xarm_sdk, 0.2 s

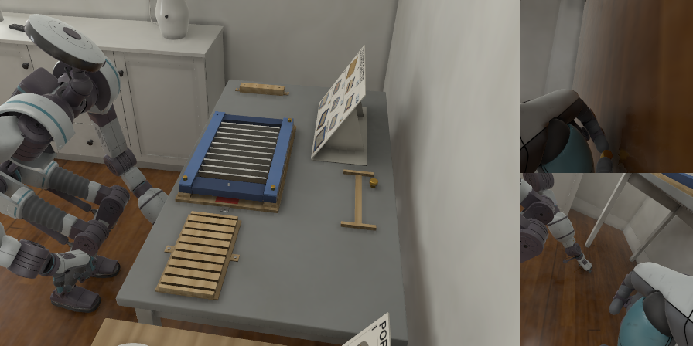R 336 -453 591, 0 0 -100, 47 88 0, 29, tips 24 24 134, 24 93 136, 9 55 93. L 592 244 13, 42 52 -75, -80 60 -3, 1, tips 24 -42 133, 28 -71 136, 9 -56 79. Base. Camera 1044 -1325 1736, -13 80 -59, 99 17 0
right.set_servo_cartesian([336.2, -452.9, 590.5, -179.9, -0.1, 151.8])
right.set_gripper_position(210)
right.move_thumb(24.0, 23.8, 133.7)
right.move_index(24.4, 92.6, 135.5)
right.move_middle(8.6, 54.6, 93.0)
left.set_servo_cartesian([592.0, 243.8, 12.8, -177.5, 41.5, -125.1])
left.set_gripper_position(5)
left.move_thumb(24.3, -42.2, 133.4)
left.move_index(27.7, -70.9, 135.5)
left.move_middle(8.8, -55.6, 78.6)
base.move(0.0, 0.0, 0.0)

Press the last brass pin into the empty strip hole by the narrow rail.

right.set_servo_cartesian([336.2, -452.8, 590.5, -179.9, -0.1, 151.8])
right.set_gripper_position(211)
right.move_thumb(24.0, 23.9, 133.7)
right.move_index(24.5, 93.6, 135.5)
right.move_middle(8.6, 54.4, 92.3)
left.set_servo_cartesian([592.5, 242.6, 26.3, -177.4, 41.6, -125.0])
left.set_gripper_position(2)
left.move_thumb(25.3, -47.7, 130.9)
left.move_index(28.7, -65.4, 133.0)
left.move_middle(8.8, -55.9, 78.7)
base.move(0.1, 0.0, 0.0)
